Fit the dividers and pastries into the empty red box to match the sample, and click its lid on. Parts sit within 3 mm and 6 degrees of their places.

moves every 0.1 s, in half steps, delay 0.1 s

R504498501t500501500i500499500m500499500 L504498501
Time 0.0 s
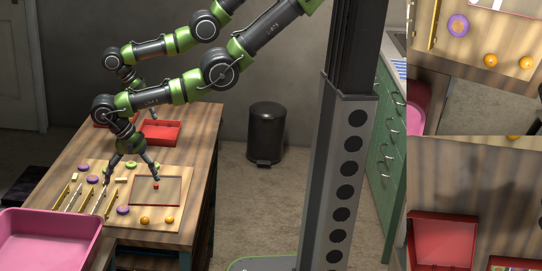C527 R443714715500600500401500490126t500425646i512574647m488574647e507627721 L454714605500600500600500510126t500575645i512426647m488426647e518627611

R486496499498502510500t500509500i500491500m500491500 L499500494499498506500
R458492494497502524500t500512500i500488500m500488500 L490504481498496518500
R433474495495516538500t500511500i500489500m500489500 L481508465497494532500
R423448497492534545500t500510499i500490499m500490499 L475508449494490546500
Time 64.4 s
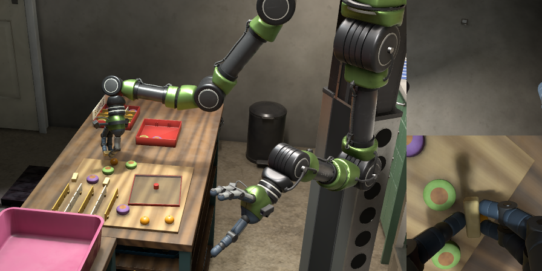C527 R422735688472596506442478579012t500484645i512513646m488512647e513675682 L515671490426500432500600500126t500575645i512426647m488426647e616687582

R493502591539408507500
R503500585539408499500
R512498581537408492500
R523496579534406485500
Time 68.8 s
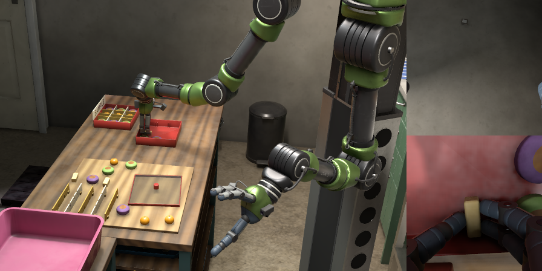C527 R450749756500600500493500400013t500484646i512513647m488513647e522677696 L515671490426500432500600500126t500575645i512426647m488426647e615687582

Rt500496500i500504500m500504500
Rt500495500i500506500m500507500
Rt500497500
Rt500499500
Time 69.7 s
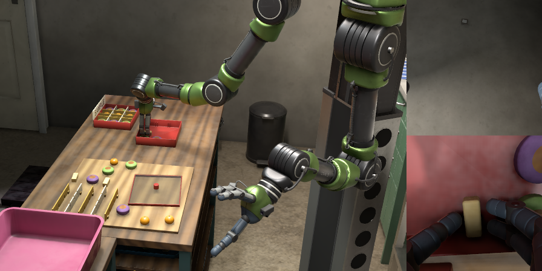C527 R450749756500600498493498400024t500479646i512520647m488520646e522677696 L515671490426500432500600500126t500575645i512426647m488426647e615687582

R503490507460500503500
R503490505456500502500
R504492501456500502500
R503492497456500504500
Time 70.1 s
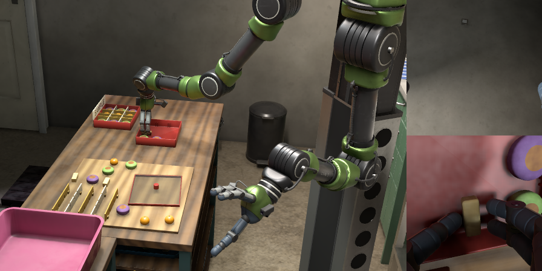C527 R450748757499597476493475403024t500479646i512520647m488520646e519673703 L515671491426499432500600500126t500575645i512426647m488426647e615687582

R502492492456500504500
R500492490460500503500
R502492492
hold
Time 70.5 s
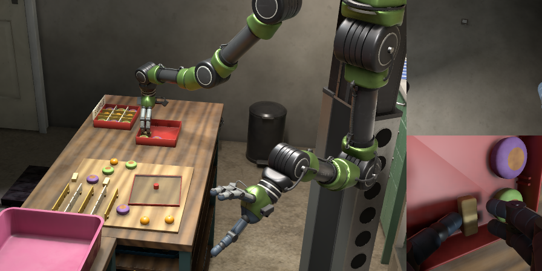C527 R450747755497588453494452412024t500479646i512520647m488520646e515667712 L515671490426499432500600500126t500575645i512426647m488426647e615687582

hold
hold
hold
hold
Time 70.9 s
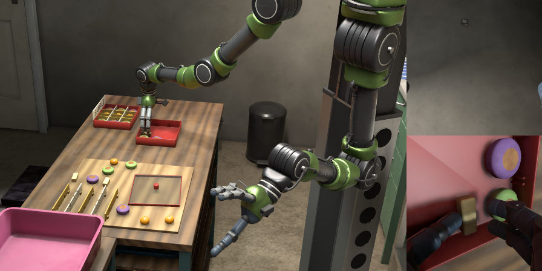C527 R450747755497587450494450413024t500479646i512520647m488520646e514665713 L515671490427500432500600500126t500575645i512426647m488426647e615687582

R500498498
R499498496
R500498492
R501498488
R503498488
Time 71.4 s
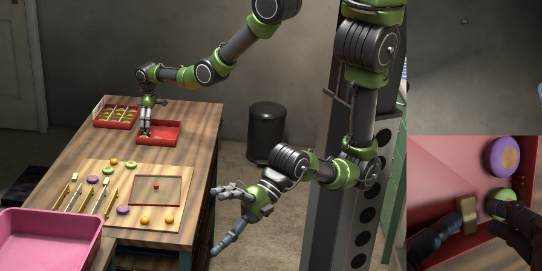C527 R449747754497587451494450413024t500479646i512520647m488520646e514666713 L515671491426499432500600500126t500575645i512426647m488426647e615687582

R502498490
R502498492
hold
hold
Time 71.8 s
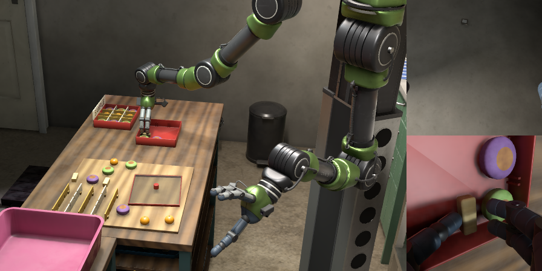C527 R449747752497587451494450413024t500479646i512520647m488520646e515667712 L515671490427500432500600500126t500575645i512426647m488426647e615687582

hold
R504474501t500496500i500504499m500504500
R500454498t500488500i500512499m500512500
R491442467506500499500t500488500
R478446427510500500500
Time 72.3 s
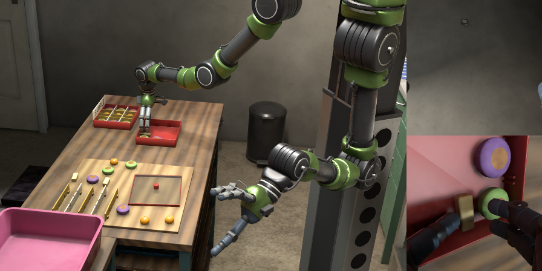C527 R449744753496587451494451413032t500475646i512524646m488524647e516667711 L515671491426500432500600500126t500575645i512426647m488426647e615687582

R467462392516498500500i500504500m500504500
R463476375521498499500
R461488366523498499500
R459494365525498498500
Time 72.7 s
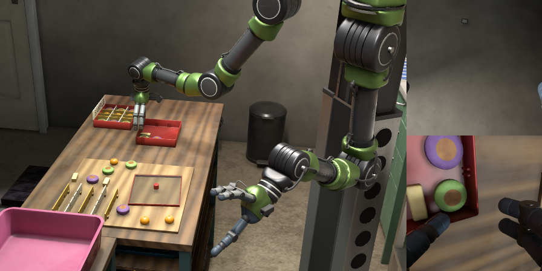C527 R444737738497591459494458409049t500466646i512532646m488532647e518674700 L516671490427500432500600500126t500575645i512426647m488426647e615687582

R459496365527498498500
R459496365529498498500
R460498363529498500500
R460498363527498500500
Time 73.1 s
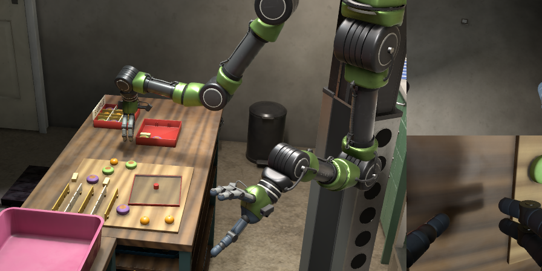C527 R437736715499597474495474404049t500466646i512532646m488532647e519677687 L515671490427500432500600500126t500575645i512426647m488426647e615687582

R459498365527498500500
R461500368525498500500
R463506376523498499500
R468514390516498500500
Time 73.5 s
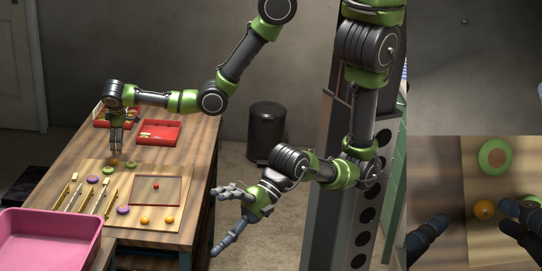C527 R429736693499600490496490401049t500466646i512532646m488532647e515676676 L515671490427500432500600500126t500575645i512426647m488426647e615687582

R475522414512498501500
R485526441508498500500
R493520468
hold
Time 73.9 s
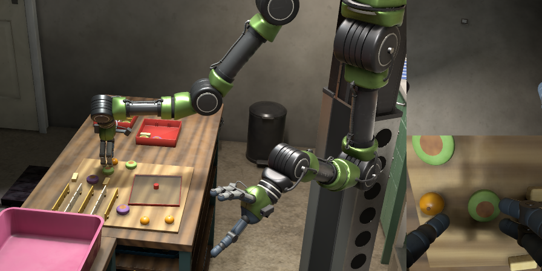C527 R424740677500600499497499400049t500466646i512532646m488532647e509672668 L515671490427500432500600500126t500575645i512426647m488426647e616687582

hold
hold
hold
R502502498
R502506498
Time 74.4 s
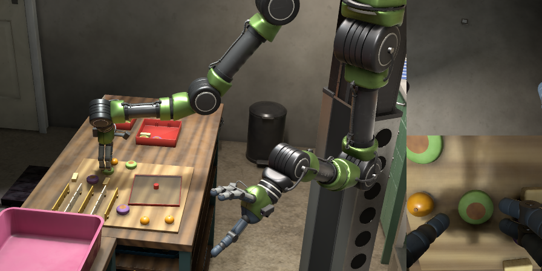C527 R423741675500600500497500400049t500466646i512532646m488532647e508672667 L516671490427500432500600500126t500575645i512426647m488426647e616687582

R502510498
R502512498
R502512498
R502512500
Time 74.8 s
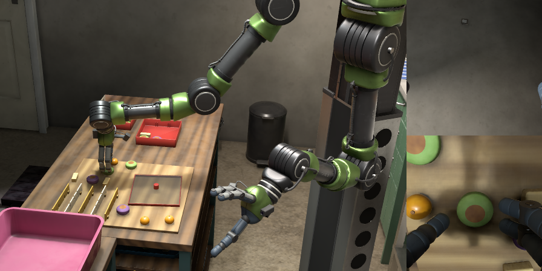C527 R423743675500600500497500400049t500466646i512532646m488532647e507671667 L516671490426500432500600500126t500575645i512426647m488426647e616687582

R502512500
R502512500
R502512500
R502510500
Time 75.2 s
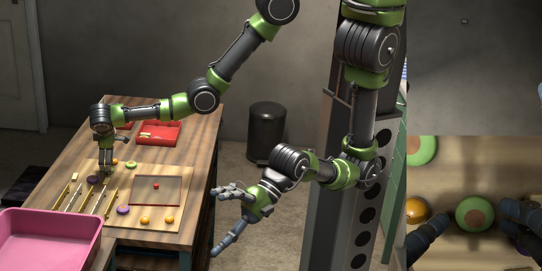C527 R423745675500600500497500400049t500466646i512532646m488532647e507671667 L516671490426500432500600500126t500575645i512426647m488426647e616687582

R502508500
hold
hold
hold
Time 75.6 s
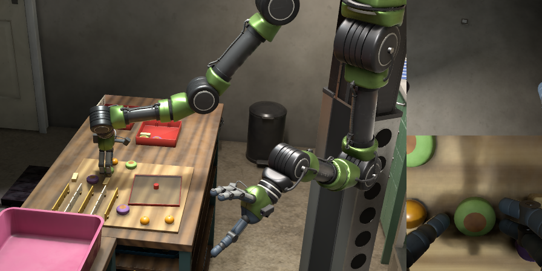C527 R423747675500600500497500400049t500466646i512532646m488532647e506671667 L516671490426500432500600500126t500575645i512426647m488426647e616687582

Rt500504500i500496500m500496500
Rt500505500m500495500
Rt500505500i500495500m500495500
Rt500505500i500496500m500495500
Rt500505500i500496500m500495500
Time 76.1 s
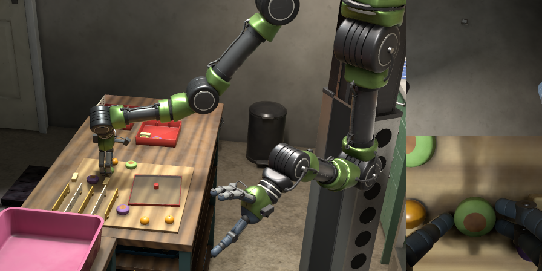C527 R423747675500600500497500400040t500471646i512528646m488528647e506671667 L516671490426500432500600500126t500575645i512426647m488426647e616687582

Rt500505500i500496500m500495500
Rt500500499i500496500m500501500
Rt500503499i500499500m500498499
R502494500t500504499m500497499
R504476501
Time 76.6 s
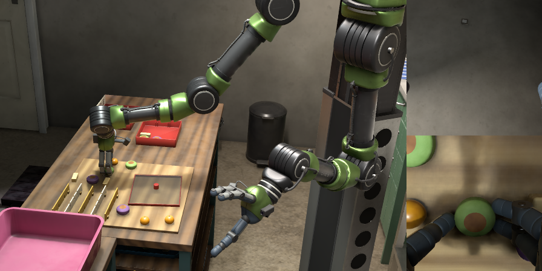C527 R423747675500600500497500400036t500473645i512526647m488526647e506671667 L516671490426500432500600500126t500575645i512426647m488426647e616687582

R507454506i500498499
R522442530
R542442557500502500500
R561458582
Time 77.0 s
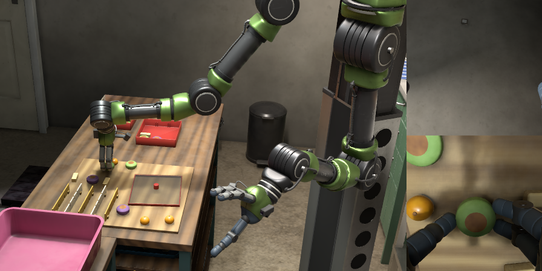C527 R424741676500600500497500400035t500474645i512526646m488526646e509673668 L515671490427500432500600500126t500575645i512426647m488426647e616687582

R572472597500504500500
R577486604
R578494606500504500500
R578498608
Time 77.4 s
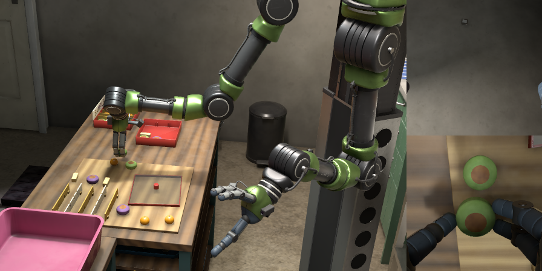C527 R435736691500600499496499400034t500474645i512526646m488525646e521680673 L516671490426499432499600500126t500575645i512426647m488426647e616687582

R576498608502504500500
R578498606
R578498606502504500500
R578498606
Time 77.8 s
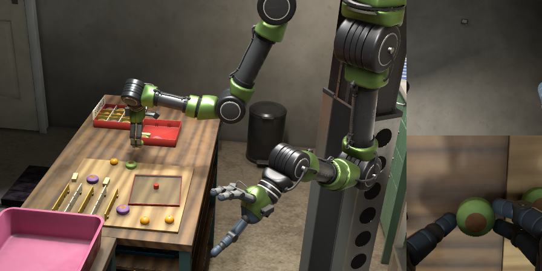C527 R448735710500600499494499400034t500475645i512526646m488525646e533684678 L516671490426500432500600500126t500575645i512426647m488426647e615687582

R578498606500504500500
R578500606
R577502604
R570504596502502500500
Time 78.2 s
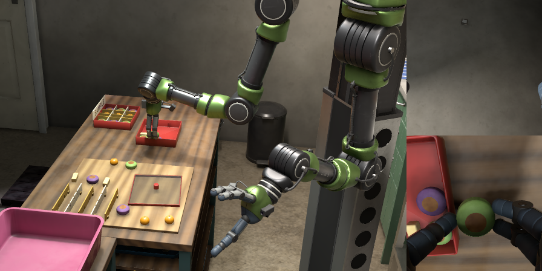C527 R462735728499600499492499400034t500475645i512526646m488525646e541686681 L516671490426499432500600500126t500575645i512426647m488426647e615687582

R564506587
R552510567
R538514550502502498500
R522512528
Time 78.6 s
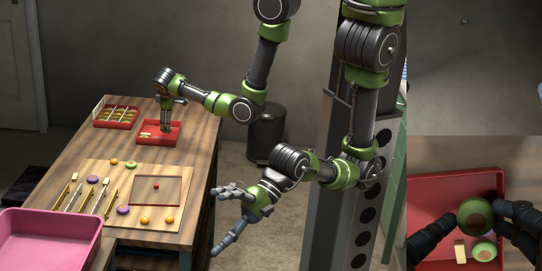C527 R473737743499600499491499400034t500475645i512526646m488525646e546687682 L516671490426499432500600500126t500575645i512426647m488426647e615687582

R511506513
hold
hold
hold
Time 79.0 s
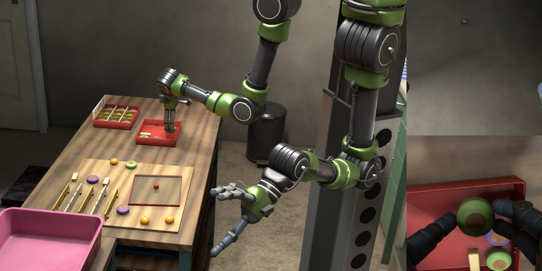C527 R475738747500600500490500400034t500475645i512526646m488525646e547687683 L515671490426500432500600500126t500575645i512426647m488426647e615687582

R502510500
R502522500
R502534500
R502538500
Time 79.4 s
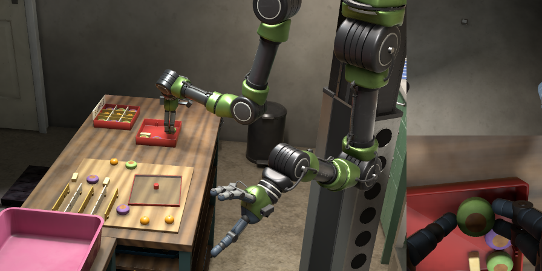C527 R476740747500600500490500400034t500475645i512526646m488525646e547687683 L516671490426500432500600500126t500575645i512426647m488426647e615687582

R502536500500500502500
R502530500
R502520500
R502514500
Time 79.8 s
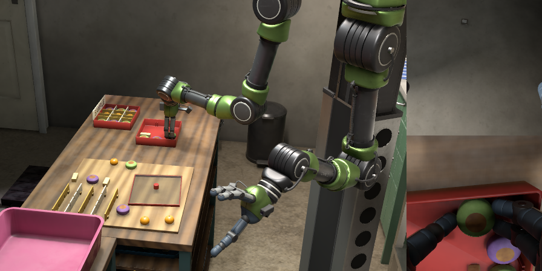C527 R476747747500600500490500400034t500475645i512526646m488525646e547687683 L515671490426500432500600500126t500575645i512426647m488426647e615687582

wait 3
R502498498
hold
hold
Rt500501500i500499500m500499500
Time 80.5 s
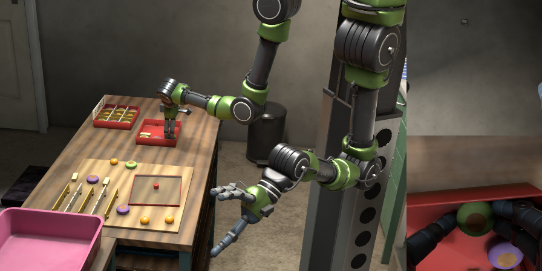C527 R475748747499600500490500400034t500475645i512526646m488525646e547687683 L515671490426500432500600500126t500575645i512426647m488426647e615687582

Rt500499500i500499500m500499500
Rt500498500i500502500m500502500
Rt500497500i500503500m500503500
Rt500497500i500504500m500504500
Rt500497500i500502500
hold
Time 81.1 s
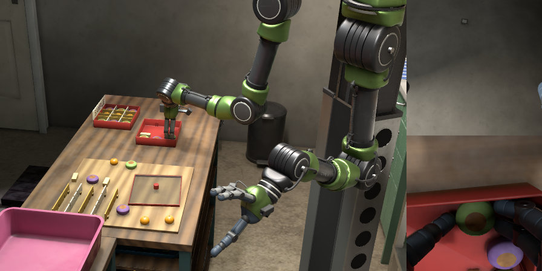C527 R475748747499600500490500400039t500472646i512528646m488528647e547687683 L515671490426500432500600500126t500575645i512426647m488426647e615687582

hold
R502498500492500500500t500499500
R503494505479500501500i500501500
R503490507467500503500
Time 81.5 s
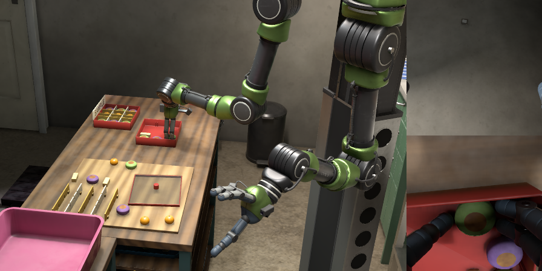C527 R475748747499600499490499400042t500470646i512529646m488529647e546687683 L515671490426500432500600500126t500575645i512426647m488426647e615687582

R503488507460500503500
R502486502458500505500
R500488498458500505500
R500488492458500505500
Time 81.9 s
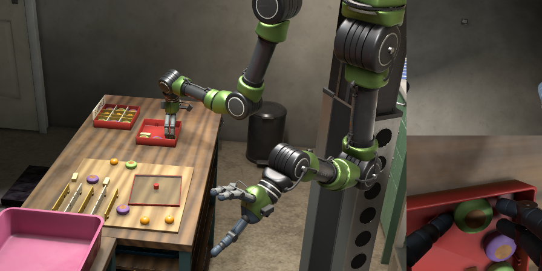C527 R476747747497597475490475404043t500469646i512530646m488529647e543685688 L515671490426500432500600500126t500575645i512426647m488426647e615687582

R502488484458500505500
R502490484465500502500
R503492488
hold
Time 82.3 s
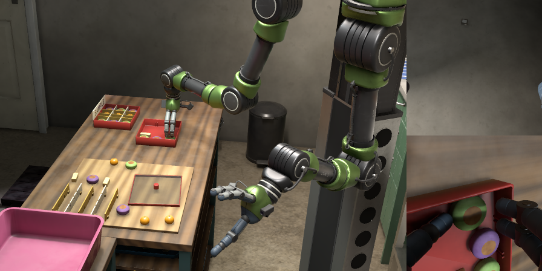C527 R475745745495589455491455411043t500469646i512530646m488529647e539683694 L515671490426500432500600500126t500575645i512426647m488426647e615687582

R501496496498500502500
hold
hold
hold
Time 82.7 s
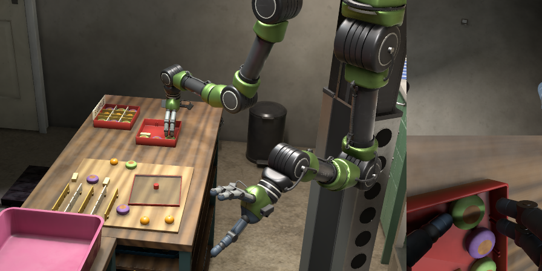C527 R475745744495587452491451413043t500469646i512530646m488529647e538683695 L515671490426500432500600500126t500575645i512426647m488426647e615687582

hold
R502498498
R501498494
R501498488
R500498484
R500498484
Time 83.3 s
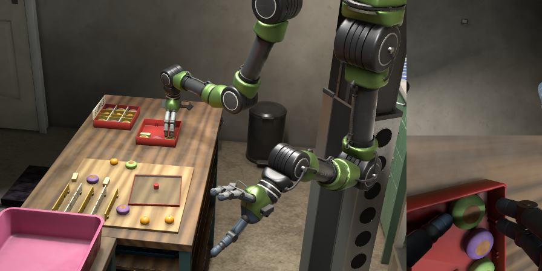C527 R475745743495587452491451413043t500469646i512530646m488529647e539683695 L515671490426500432500600500126t500575645i512426647m488426647e615687582

R501498486
hold
hold
hold
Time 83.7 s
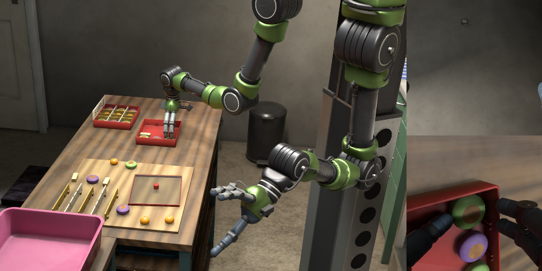C527 R475745741495587452491452413043t500469646i512530646m488529647e539684694 L515671490426500432500600500126t500575645i512426647m488426647e615687582

hold
R502476500t500497500i500503500m500503500
R500454498
R494442466502498500500
R485446425506494499500
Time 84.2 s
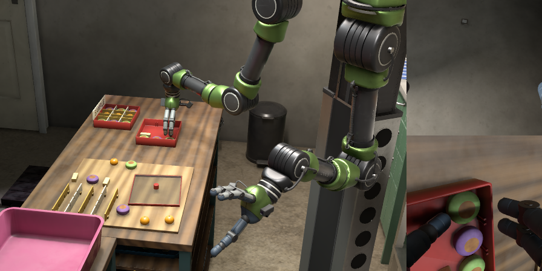C527 R474740741495588452491452413048t500467646i512532646m488532647e539684694 L515671490426500432500600500126t500575645i512426647m488426647e615687582

R479462388509492498500
R474476371511490498500
R472488364512488501500
R472494362514486501500
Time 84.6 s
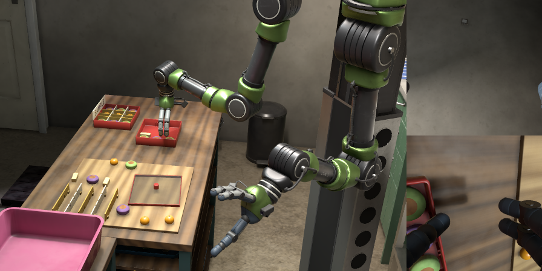C527 R470734722498590457495457410049t500467646i512532646m488532647e542686686 L515671490427500432500600500126t500575645i512426647m488426647e615687582

R472498362514486501500
R472498362514484501500
R470498362514484501500
R470498362516484502500
